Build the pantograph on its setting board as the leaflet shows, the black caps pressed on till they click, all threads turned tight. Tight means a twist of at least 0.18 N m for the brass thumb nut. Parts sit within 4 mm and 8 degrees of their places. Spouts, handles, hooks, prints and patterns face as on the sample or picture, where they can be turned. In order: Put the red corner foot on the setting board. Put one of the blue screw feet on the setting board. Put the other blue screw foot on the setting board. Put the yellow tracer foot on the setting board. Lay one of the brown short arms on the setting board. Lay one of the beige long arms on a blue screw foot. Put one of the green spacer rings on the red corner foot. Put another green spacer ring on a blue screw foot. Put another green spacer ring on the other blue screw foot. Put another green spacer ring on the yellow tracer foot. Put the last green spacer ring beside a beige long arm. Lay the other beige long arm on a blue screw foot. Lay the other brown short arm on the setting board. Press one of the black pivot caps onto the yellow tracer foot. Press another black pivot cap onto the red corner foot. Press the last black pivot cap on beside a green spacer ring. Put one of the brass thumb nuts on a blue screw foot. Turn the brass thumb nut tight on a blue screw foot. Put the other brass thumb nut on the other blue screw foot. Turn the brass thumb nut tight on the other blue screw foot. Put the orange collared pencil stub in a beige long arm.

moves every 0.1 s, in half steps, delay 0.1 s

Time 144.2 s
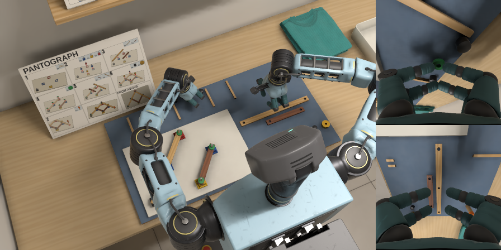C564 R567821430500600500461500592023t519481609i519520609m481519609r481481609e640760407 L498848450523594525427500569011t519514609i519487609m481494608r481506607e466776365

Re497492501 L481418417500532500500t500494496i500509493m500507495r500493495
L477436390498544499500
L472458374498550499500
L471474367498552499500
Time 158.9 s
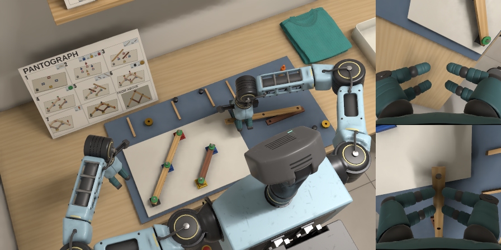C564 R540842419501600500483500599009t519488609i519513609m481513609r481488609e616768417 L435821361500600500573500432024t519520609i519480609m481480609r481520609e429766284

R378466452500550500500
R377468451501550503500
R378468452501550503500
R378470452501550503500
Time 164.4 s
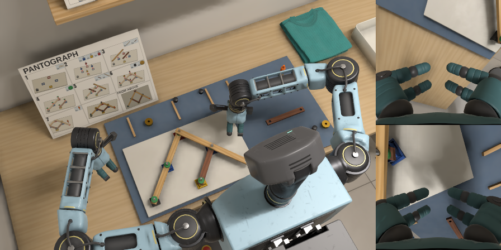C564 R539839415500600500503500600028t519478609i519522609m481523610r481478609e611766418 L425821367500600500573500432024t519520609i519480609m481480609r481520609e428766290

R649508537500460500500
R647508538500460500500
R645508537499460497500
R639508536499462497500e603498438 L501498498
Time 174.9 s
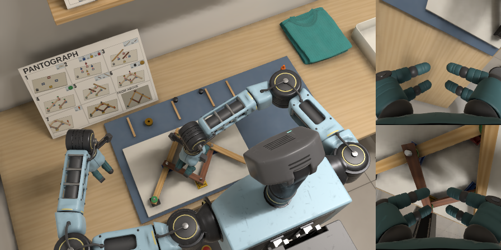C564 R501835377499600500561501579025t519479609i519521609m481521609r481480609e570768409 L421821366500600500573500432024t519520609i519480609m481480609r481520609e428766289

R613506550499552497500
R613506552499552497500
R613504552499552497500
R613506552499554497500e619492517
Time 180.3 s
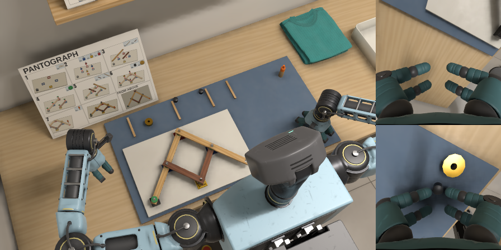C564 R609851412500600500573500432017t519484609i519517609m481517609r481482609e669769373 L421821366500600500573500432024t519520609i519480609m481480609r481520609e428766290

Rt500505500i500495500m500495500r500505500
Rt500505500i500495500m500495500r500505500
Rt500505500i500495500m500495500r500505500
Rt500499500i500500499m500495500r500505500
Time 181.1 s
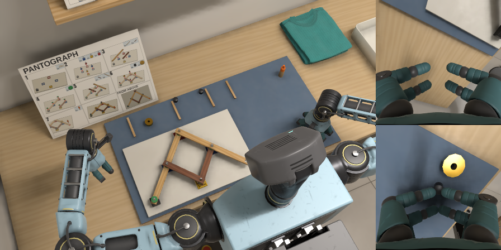C564 R609851412500600500573500432008t519489609i519512609m481507610r481493610e669769373 L421821366500600500573500432024t519520609i519480609m481480609r481520609e428766290

Rt500506497i500492495m500495494r500505494
Rt500506496i500491494m500494494r500506494
R501498498
R501492498
R496482498m500495497r500505497
R474474498500502500500
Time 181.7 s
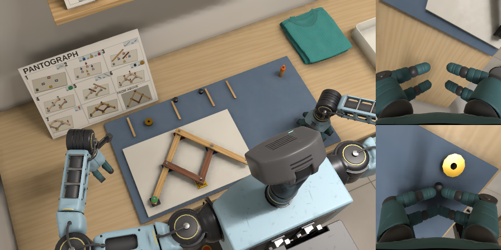C564 R609851412500600500573500432007t519489609i519512609m481505607r481494607e669769373 L421821366500600500573500432024t519520609i519480609m481480609r481520609e428766290

R447470498
R412472496
R388474495500502500500
R370474486e426492620
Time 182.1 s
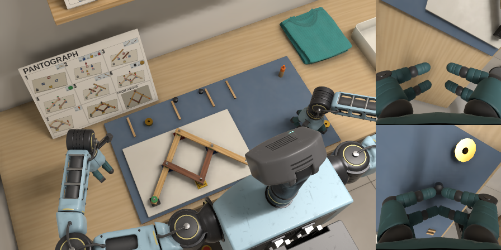C564 R600846412500600500572500431007t519489609i519512609m481505607r481494607e666769378 L421821366500600500573500432024t519520609i519480609m481480609r481520609e428766290

R361474475e406486625
R358474458499502502500e394486617
R360474445e381488608
R363474434499504502500e371494596
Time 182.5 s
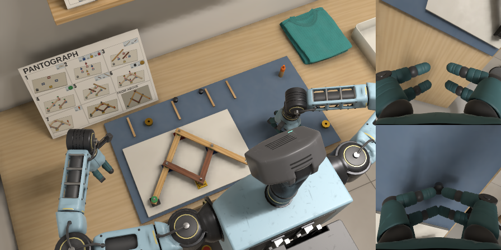C564 R578843408501600500572499430007t519489609i519512609m481505607r481494607e653767398 L421821366500600500573500432024t519520609i519480609m481480609r481520609e428766290

R366474428e360492586
R369474423
R370474419499502502500
R373474414499504502500
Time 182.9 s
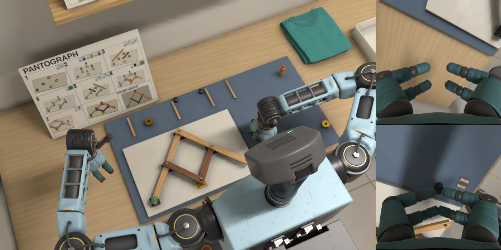C564 R557838398501600500571499429007t519489609i519512609m481505607r481494607e632766412 L421821366500600500573500432024t519520609i519480609m481480609r481520609e428766289

R374474412
R375474410
R376474409e340500498
R378474409499502502500e343498484
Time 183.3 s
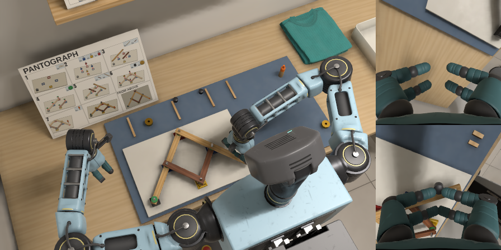C564 R536835384501600500569499428007t519489609i519512609m481505607r481494607e606766418 L421821366500600500573500432024t519520609i519480609m481480609r481520609e428766289

R379474408e350496469
R382474409500504504500
R387478412
R398484422
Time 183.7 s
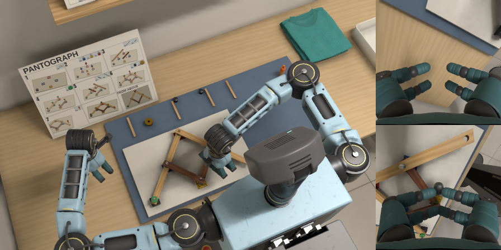C564 R517831370501600500568499427007t519489609i519512609m481505607r481494607e581765414 L421821366500600500573500432024t519520609i519480609m481480609r481520609e428766289

R414492435499502502500
R442504455
R468512475
R488512489
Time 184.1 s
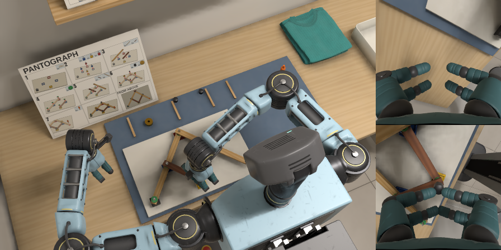C564 R504830360501600500568499426007t519489609i519512609m481505607r481494607e565766406 L421821366500600500573500432024t519520609i519480609m481480609r481520609e428766290

hold
hold
hold
R503500499499500502500
R503500499
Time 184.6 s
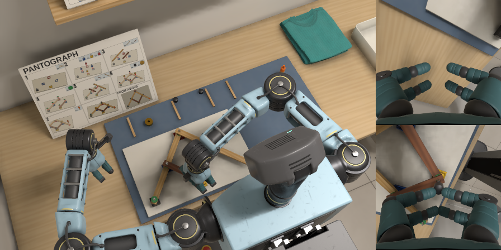C564 R503831359501600500568500426007t519489609i519512609m481505607r481494607e563767405 L421821366500600500573500432024t519520609i519480609m481480609r481520609e428766290

hold
hold
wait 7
R505510498
R505520498
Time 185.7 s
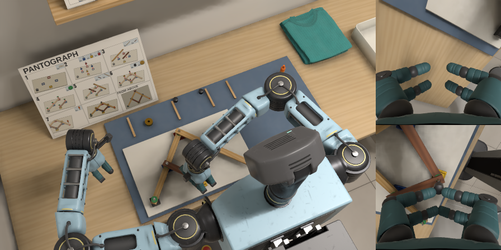C564 R503831360500600499568500426007t519489609i519512609m481505607r481494607e564767405 L421821366500600500573500432024t519520609i519480609m481480609r481520609e428766290

R505526498
R504526500
R503524499
R503520499
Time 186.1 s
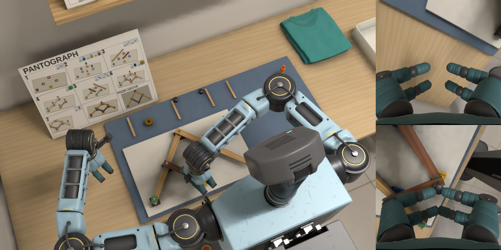C564 R503835359500600500568500426007t519489609i519512609m481505607r481494607e564769405 L421821366500600500573500432024t519520609i519480609m481480609r481520609e428766290

hold
R503506499
hold
hold
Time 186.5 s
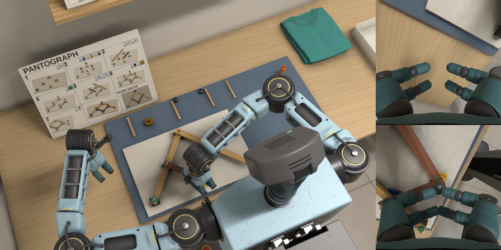C564 R503837359500600499568499426007t519489609i519512609m481505607r481494607e564770405 L421821366500600500573500432024t519520609i519480609m481480609r481520609e428766289

hold
R503504499
R504510500
R504514500
R503514499
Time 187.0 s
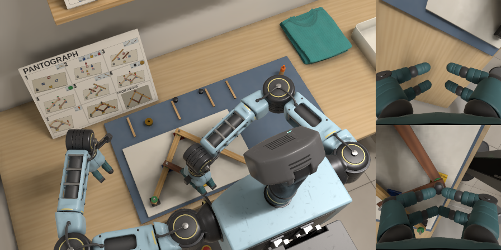C564 R503838359500600500568500426007t519489609i519512609m481505607r481494607e564770405 L421821366500600500573500432024t519520609i519480609m481480609r481520609e428766289

R504516497
R504520497
R503524499
R503526499
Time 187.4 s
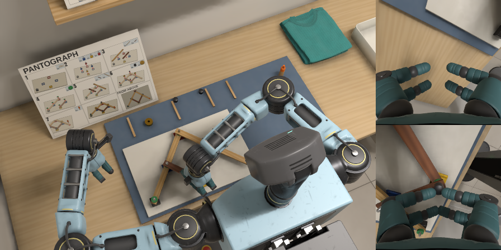C564 R503839359500600500568500426008t519489608i519513608m481505607r481494607e563770404 L421821366500600500573500432024t519520609i519480609m481480609r481520609e428765290

hold
hold
R505514498
R505504498
R505496498
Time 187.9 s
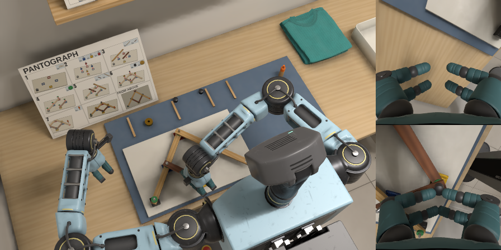C564 R503840359501600501568500426008t519489606i519513606m481505607r481494607e563771404 L421821366500600500573500432024t519520609i519480609m481480609r481520609e428765290

R505488498
R504488500
R503488499
hold
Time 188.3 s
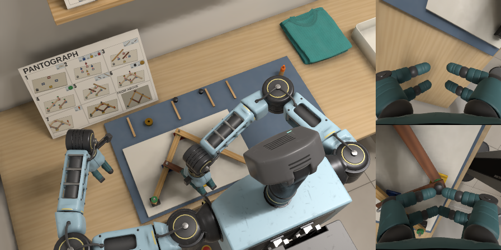C564 R503839359500600500568500426007t519489609i519513609m481505607r481494607e564770405 L421821366500600500573500432024t519520609i519480609m481480609r481520609e428766290

hold
hold
R503498499
hold
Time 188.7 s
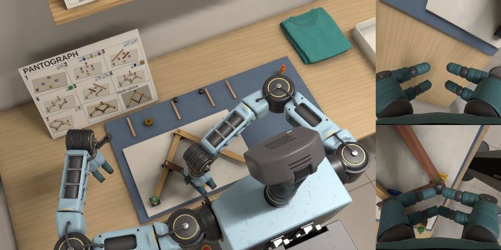C564 R503838359500600499568500426007t519489609i519512609m481505607r481494607e564770405 L421821366500600500573500432024t519520609i519480609m481480609r481520609e428766289

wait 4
R503502499
R503506499
hold
hold
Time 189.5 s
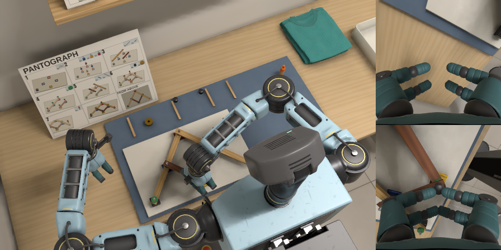C564 R503838359500600499568500426007t519489609i519512609m481505607r481494607e564770405 L421821366500600500573500432024t519520609i519480609m481480609r481520609e428766289

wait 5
Rt500503498i500495497m500497498r500503498
Rt500499500i500500499m500501500r500501500
Rt500498500i500502500m500502500r500498500
Rt500495500i500505500m500504500r500496500
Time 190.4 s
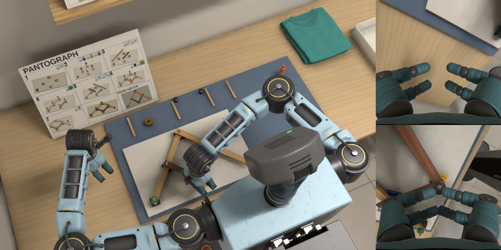C564 R503839359500600499568500426007t519489609i519513609m481506608r481494607e564770405 L421821366500600500573500432024t519520609i519480609m481480609r481520609e428766290

Rt500493500i500507500m500510500r500490500
Ri500505500m500510501r500490501
hold
Rm500505501r500495501
